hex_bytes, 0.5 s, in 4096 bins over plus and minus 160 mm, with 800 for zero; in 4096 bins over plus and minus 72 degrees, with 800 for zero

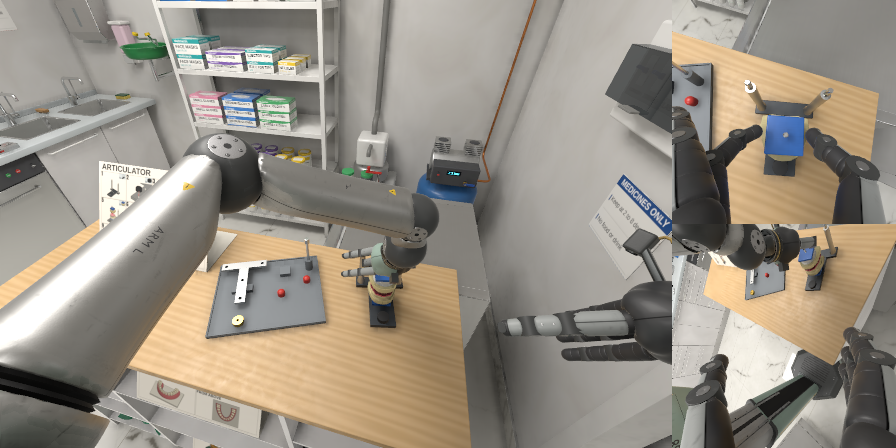R 260 331 197, -57 74 35, 82 52 23, 126, tips 0 -75 145, 23 74 147, 0 74 147, -23 74 147. L 124 543 508, 1 82 57, 100 0 -2, 49, tips 0 35 145, 23 -101 131, 0 -32 146, -23 -103 129. Base. Camera 695, 0 62 78, 100 0 0

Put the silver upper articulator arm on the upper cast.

8027F88048008008000008008008008008008008008008008008008008C835289A8218047D2AEC8007ED80180080780080081A801800801805800800800
